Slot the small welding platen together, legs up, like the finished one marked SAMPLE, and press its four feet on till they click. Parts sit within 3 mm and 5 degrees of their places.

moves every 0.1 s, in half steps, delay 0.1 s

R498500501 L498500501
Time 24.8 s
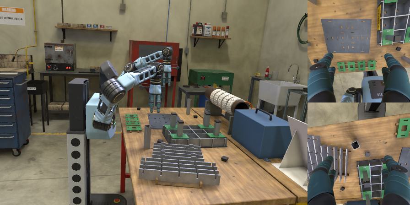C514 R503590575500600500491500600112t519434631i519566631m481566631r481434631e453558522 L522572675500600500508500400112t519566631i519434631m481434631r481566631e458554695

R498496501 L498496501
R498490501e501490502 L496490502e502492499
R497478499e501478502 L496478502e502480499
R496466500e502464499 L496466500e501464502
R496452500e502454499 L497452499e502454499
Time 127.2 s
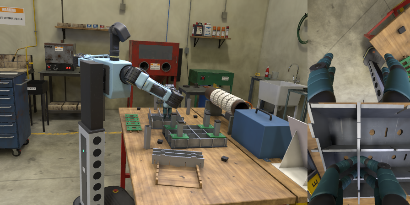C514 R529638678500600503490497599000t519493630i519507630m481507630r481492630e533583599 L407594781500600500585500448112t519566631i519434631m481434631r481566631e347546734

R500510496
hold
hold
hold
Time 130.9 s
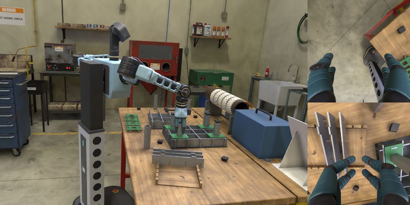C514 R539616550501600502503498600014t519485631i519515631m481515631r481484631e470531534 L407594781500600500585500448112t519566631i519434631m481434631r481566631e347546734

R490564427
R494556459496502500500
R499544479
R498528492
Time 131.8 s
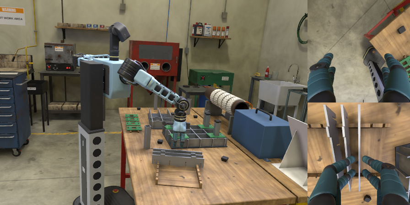C514 R537628538500600500505500600014t519485631i519515631m481515631r481485631e471534533 L407594781500600500585500448112t519566631i519434631m481434631r481566631e347546734

hold
hold
hold
R502500504
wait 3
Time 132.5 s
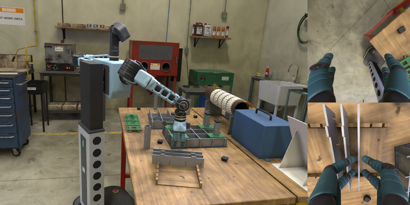C514 R537628538500600500505500600014t519485631i519515631m481515631r481485631e472534533 L407594781500600500585500448112t519566631i519434631m481434631r481566631e347546734

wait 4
R498514501
R498528501
R498538501
R498540501t500505500i500496501m500495500r500505500
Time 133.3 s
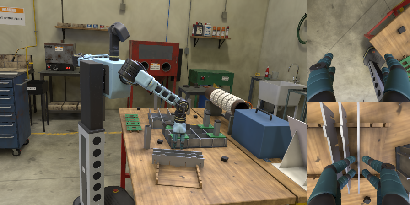C514 R537631538500600500505500600014t519485631i519515631m481515631r481485631e473535533 L407594781500600500585500448112t519566631i519434631m481434631r481566631e347546734

R498538501
R497534499t500505500i500496500r500505500
R499522498t500505500i500495500m500495500r500505500
Rt500505500i500494500m500495500r500505500
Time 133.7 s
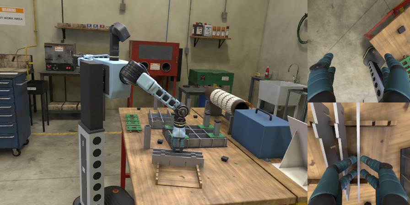C514 R537637538500600500505500600005t519490631i519511631m481511631r481489631e475536532 L407594781500600500585500448112t519566631i519434631m481434631r481566631e347546734

Rt500501500r500505500
Rt500505498i500492497m500492497r500508497
Rt500516491i500477486m500477486r500523486
Rt500525484i500465474m500465474r500536473
Rt500527482i500462470m500462470r500538469
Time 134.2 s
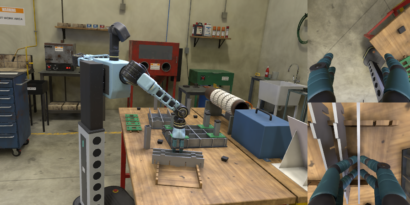C514 R537638538500600500505500600000t519492631i519508631m481508631r481492631e476537532 L407594781500600500585500448112t519566631i519434631m481434631r481566631e347546734

Ri500463470m500463471
Rr500537470
R501496502
R501482502
R501460502
R501426511e466482503
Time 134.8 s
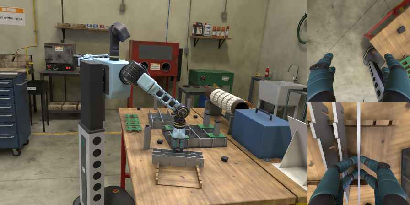C514 R537637538500600500505500600000t519493630i519507631m481507631r481493631e476537532 L407594781500600500585500448112t519566631i519434631m481434631r481566631e347546734

R500402524e461476506
R504392554500498500500e468478507
R507390583
R509396607
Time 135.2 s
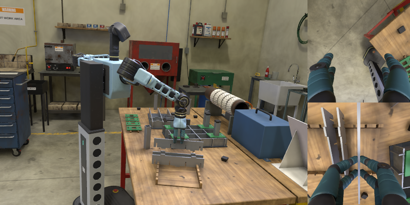C514 R538623543500600500505500600000t519493630i519507631m481507631r481493631e471533533 L407594781500600500585500448112t519566631i519434631m481434631r481566631e347546734

R510402617500496500500
R509406620
R508408623503496501500
R506408624
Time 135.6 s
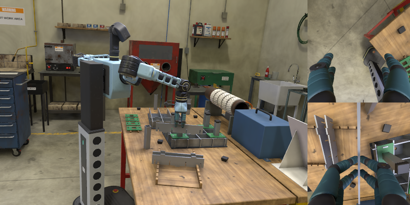C514 R539607561500600500503500600000t519493630i519507631m481507631r481493631e471530534 L407594781500600500585500448112t519566631i519434631m481434631r481566631e347546734

R504412624503496501500
R503428632
R500448640503496501500
R499470647503496501500e618540514
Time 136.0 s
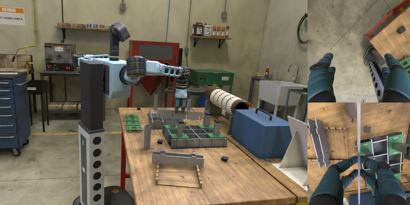C514 R540594581500600500501500600000t519493630i519508631m481507631r481493631e479531534 L407594781500600500585500448112t519566631i519434631m481434631r481566631e347546734

R499484651
R496492653504496498500t500525484m500463470
R494496654504496498500
R491498653504496498500
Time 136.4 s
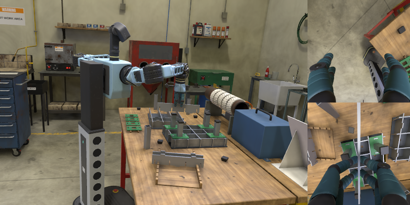C514 R541591605500600500499500600000t519493630i519507631m481507631r481493631e499538538 L407594781500600500585500448112t519566631i519434631m481434631r481566631e347546734

R489498652504496500500
R486502651503496501500e628616634
R481508651503496501500e606590647
R480520647502496499500e583552640
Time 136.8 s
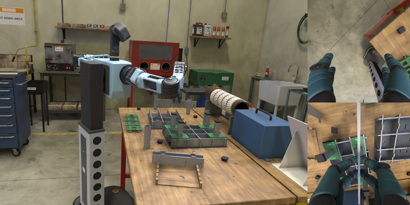C514 R539592629499600501497499600000t519493630i519507631m481507631r481493631e523557554 L408594781500600500585500448112t519566631i519434631m481434631r481566631e347546734

R477532646502496499500e564528633
R477544642504496498500e548512623
R475550638504496498500e536510622
R476554636504496498500
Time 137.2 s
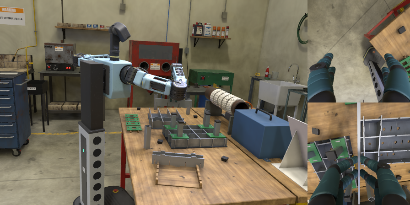C514 R536598653499600501495499600000t519493630i519507631m481507631r481493631e536564577 L407594781500600500585500448112t519566631i519434631m481434631r481566631e347546734

R474554635502496499500
R472554636504496498500
R471554634504494498500
R471554629
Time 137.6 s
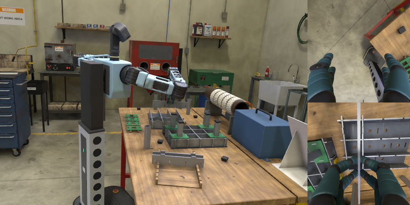C514 R533607676499600501493499600000t519493630i519507631m481507631r481493631e539568598 L407594781500600500585500448112t519566631i519434631m481434631r481566631e347546734

R471554620
R476556594
R484558563504498498500
R491554533
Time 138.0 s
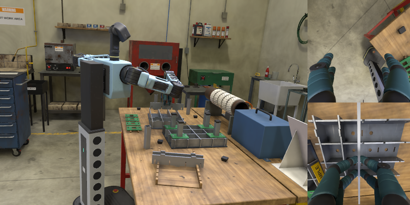C514 R528617696500600501491499600000t519493630i519507631m481507631r481493631e535572619 L407595782500600500585500448112t519566631i519434631m481434631r481566631e347546734

R495544513
R499528503
hold
Rt500524485i500463469
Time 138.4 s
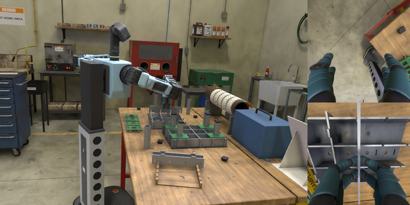C514 R527624698500600502491498600000t519493630i519507631m481507631r481493631e533575620 L407594781500600500585500448112t519566631i519434631m481434631r481566631e347546734

hold
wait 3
R500494496
R499494494
hold
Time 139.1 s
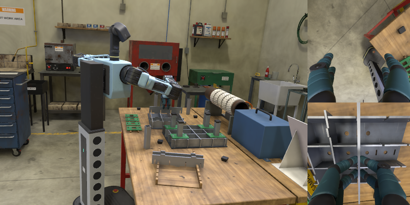C514 R528624698500600503491497600000t519493630i519507631m481507631r481493631e533575620 L407594781500600500585500448112t519566631i519434631m481434631r481566631e347546734

hold
hold
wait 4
R498506496
R500516496
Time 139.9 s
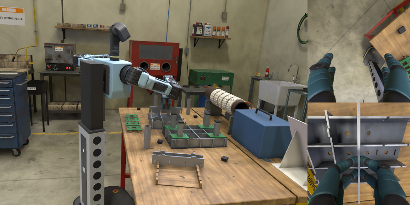C514 R528624698500600503491497600000t519493630i519507631m481507631r481493631e533575620 L407594781500600500585500448112t519566631i519434631m481434631r481566631e347546734

R500522496
R501520497
R499522498
R498524496
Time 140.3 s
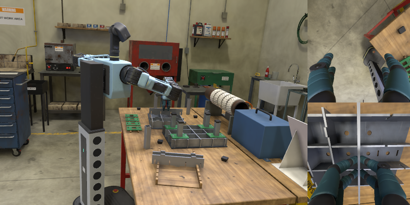C514 R528628697500600502491498600000t519493630i519507631m481507631r481493631e533576619 L407594781500600500585500448112t519566631i519434631m481434631r481566631e347546734

R498528496
R498528496
R499526498
R498524496e498504501
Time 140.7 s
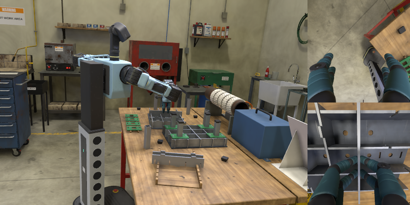C514 R528633698500600502491498600000t519493630i519507631m481507631r481493631e532578619 L407594781500600500585500448112t519566631i519434631m481434631r481566631e347546734

R500524496e498504501
R500524496e498504501
R500522496
R498516496
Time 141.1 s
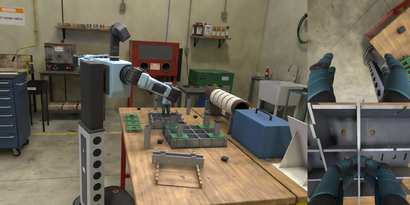C514 R528637697500600502491498600000t519493630i519507631m481507631r481493631e532579619 L407594781500600500585500448112t519566631i519434631m481434631r481566631e347546734

R499512498
R499508498
hold
hold
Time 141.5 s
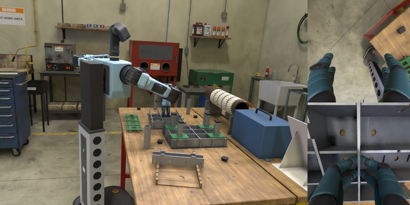C514 R528640698500600503491497600000t519493630i519507631m481507630r481493631e531580619 L407594781500600500585500448112t519566631i519434631m481434631r481566631e347546734

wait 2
R500502496t500513494i500478487m500479488r500521488
R500500496t500501500i500501500m500501500r500501500
Rt500498500i500502500m500502500r500498500
R499498498t500496500i500504500m500504500r500496500
R499486498t500493500i500505500m500505500r500493500
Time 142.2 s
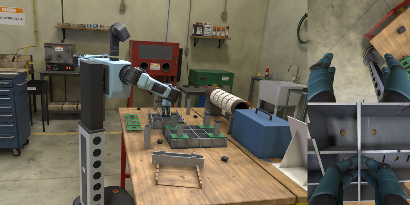C514 R528639697500600503491497600002t519492631i519510631m481510631r481492631e531580619 L407594781500600500585500448112t519566631i519434631m481434631r481566631e347546734

R499470498t500492500i500506500m500506500r500493500
R500446496t500496500i500504500m500504500r500495500
R500432496r500498500
R498432496
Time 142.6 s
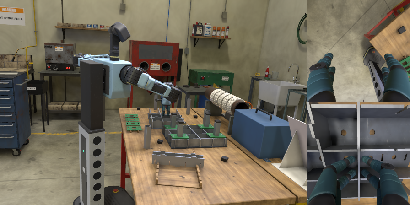C514 R528636698500600503491497600015t519484631i519515631m481515631r481485631e532579619 L407594781500600500585500448112t519566631i519434631m481434631r481566631e347546734

R499444498
R499464498
R499482498
hold
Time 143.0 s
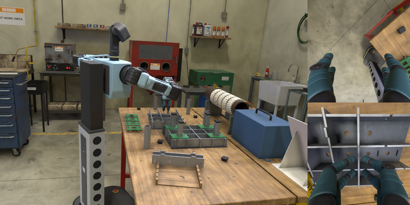C514 R528626697500600503491497600015t519485630i519516631m481516631r481485631e533576619 L407594781500600500585500448112t519566631i519434631m481434631r481566631e347546734

hold
hold
B500501501
B501508506
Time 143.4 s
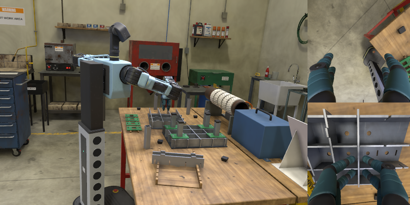C514 R528626697500600503491497600015t519485630i519516631m481516631r481485631e533575620 L407594781500600500585500448112t519566631i519434631m481434631r481566631e347546734

B503521516
B505535526
B507544534
B507548536
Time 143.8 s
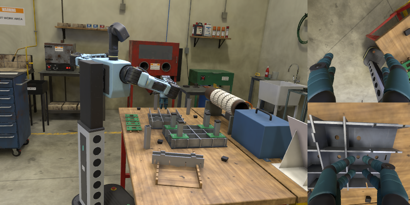C514 R518626715500600503484497599015t519485630i519516631m481516631r481485631e529575638 L393594790500600500589501454112t519566631i519434631m481434631r481566631e336546740

B506544534
B505535526
Rt500500501 B503520516
hold
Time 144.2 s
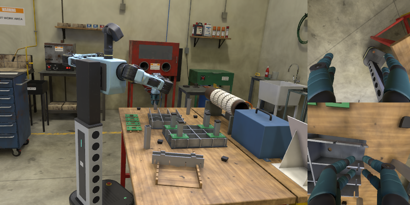C514 R504626736500600502477498597015t519485631i519516631m481516631r481485631e522575659 L373595802500600500592500461112t519566631i519434631m481434631r481566631e321546745

hold
hold
hold
hold
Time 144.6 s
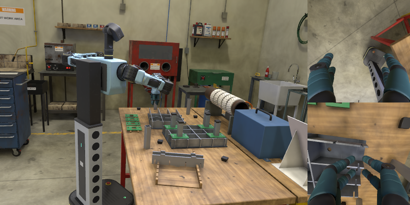C514 R506626734499600503477497597015t519485631i519516631m481516631r481485631e522575659 L375594800500600500592501461112t519566631i519434631m481434631r481566631e321546746

hold
hold
hold
hold
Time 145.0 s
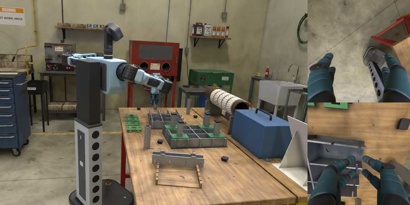C514 R504626736500600502477498597015t519485631i519516631m481516631r481485631e522575659 L373595801500600500592500461112t519566631i519434631m481434631r481566631e321546746

hold
hold
R503488483
R508476465
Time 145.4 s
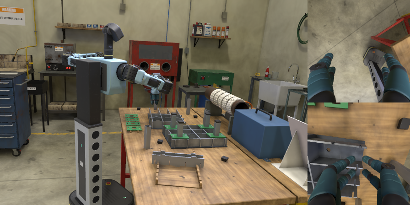C514 R505626735500600503477497597015t519485631i519516631m481516631r481485631e522575659 L374594801500600500592500461112t519566631i519434631m481434631r481566631e321546746

R517468434500502500500
R526466406500504500500
R532468381498506501500
R535468366498506501500
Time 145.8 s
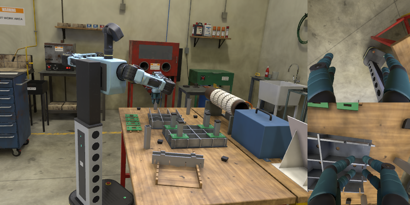C514 R507621725500600503478497597015t519485631i519516631m481516631r481485631e525574652 L374594801500600500592500461112t519566631i519434631m481434631r481566631e321546746

R535470357498506501500
R535468355
R534468353498504501500
R533468351496506502500
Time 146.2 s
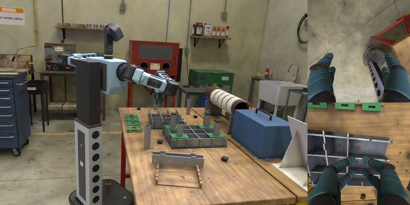C514 R513616703500600504480496598015t519485631i519516631m481516631r481485631e529572630 L374594801500600500592500461112t519566631i519434631m481434631r481566631e321546746

R533468351
R531470352496506500500
R531468352496506500500
R528468351496506500500
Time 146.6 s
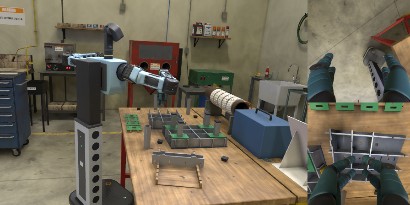C514 R518611680500600503483497599015t519485631i519516631m481516631r481485631e527564605 L374594801500600500592500461112t519566631i519434631m481434631r481566631e321546746

R528468351496506502500
R526468350498506501500
R526468350498506501500e370412387
R524468351498506501500e359420406
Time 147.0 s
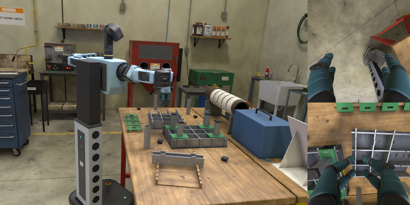C514 R523606657500600503487498599015t519485631i519516631m481516631r481485631e513550582 L374594801500600500592500461112t519566631i519434631m481434631r481566631e321546746

R524470351498506501500e355434423
R521476350498506501500e358446444
R523484349498506501500e364460457
R520492348498506501500
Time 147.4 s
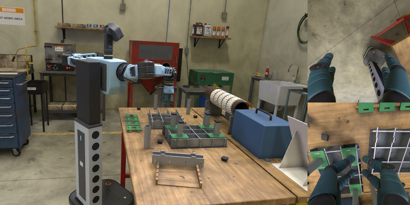C514 R527601633500600502490498599015t519485631i519516631m481516631r481485631e490538568 L374594801500600500592500461112t519566631i519434631m481434631r481566631e321546746

R520498348498506501500
R520502346497506499500
R520502346497506499500
R517504346496506500500
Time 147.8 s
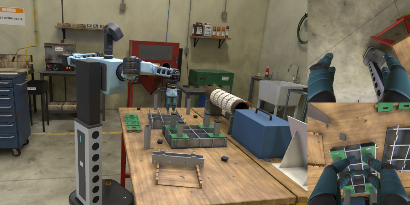C514 R530601609500600502493498600015t519485631i519516631m481516631r481485631e471534564 L374594801500600500592500461112t519566631i519434631m481434631r481566631e321546746

R515504346496506502500e448504498
R515508346496506502500
R514518349497506499500
R512528350497506499500
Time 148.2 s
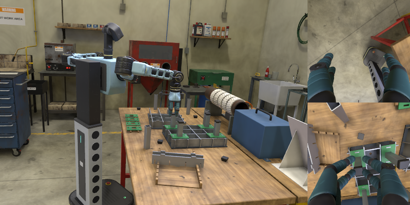C514 R533602582500600502496498600015t519485631i519516631m481516631r481485631e460534564 L374594801500600500592500461112t519566631i519434631m481434631r481566631e321546746

R511538351497506499500
R511542351496506500500
R510546353496506500500
R508548354496506500500
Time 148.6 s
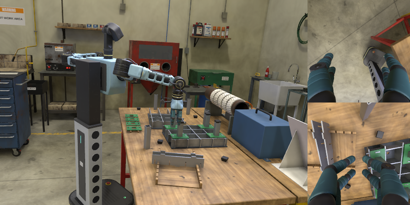C514 R534607562500600502499498600015t519485631i519516631m481516631r481485631e460536563 L374594801500600500592500461112t519566631i519434631m481434631r481566631e321546746

R506550355497506499500
R506550355497506499500
R503548359496506500500
R503548368496506500500
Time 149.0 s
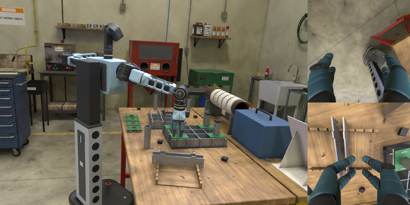C514 R535615539500600502502498600015t519485631i519516631m481516631r481485631e465541562 L374594801500600500592500461112t519566631i519434631m481434631r481566631e321546746

R502550393
R500552422
R502548453496502500500
R501540475
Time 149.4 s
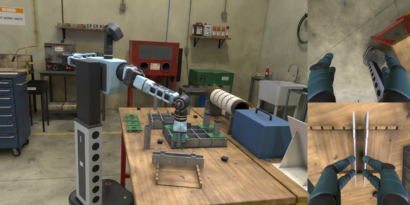C514 R536624522500600502504498600015t519485631i519516631m481516631r481485631e474549562 L374594800500600500592500461112t519566631i519434631m481434631r481566631e321546746

R501526488
R500514496
hold
hold
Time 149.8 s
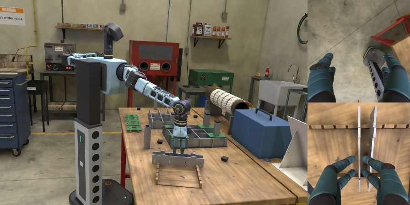C514 R536628520500600501505499600015t519485631i519516631m481516631r481485631e477552563 L374594801500600500592500461112t519566631i519434631m481434631r481566631e321546746

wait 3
R499500503
R500500504
hold
hold
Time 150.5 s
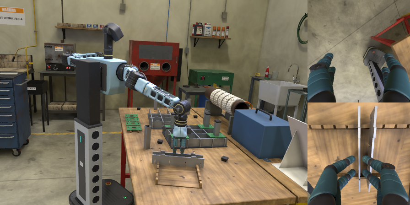C514 R536628520500600500505500600015t519485631i519516631m481516631r481485631e476552563 L374594801500600500592500461112t519566631i519434631m481434631r481566631e321546746

hold
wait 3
R501514502
R502526504
R504538503
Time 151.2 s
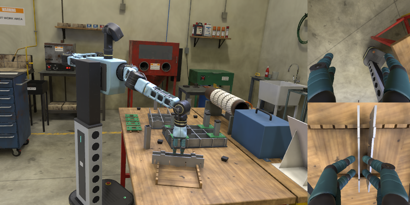C514 R536629520500600500505500600015t519485631i519516631m481516631r481485631e476552563 L374594801500600500592500461112t519566631i519434631m481434631r481566631e321546746

R503540501499500498500t500506500i500495500m500495500r500505500
R501538502
R500534500t500506500i500495500r500505500
Rt500506500i500495500m500495500r500505500
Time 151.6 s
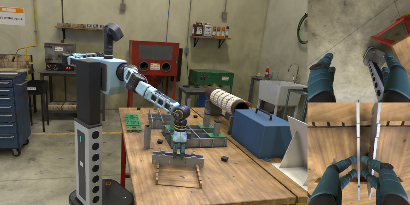C514 R536636520500600500505500600006t519490632i519512631m481512631r481488631e478555563 L374594801500600500592500461112t519566631i519434631m481434631r481566631e321546746

Rt500506499i500495500m500495500r500505500
R501504502t500501499i500497500m500495500r500505500
R499502503t500503499i500497499m500498499r500502499
Rt500513493i500482490m500483491r500516491
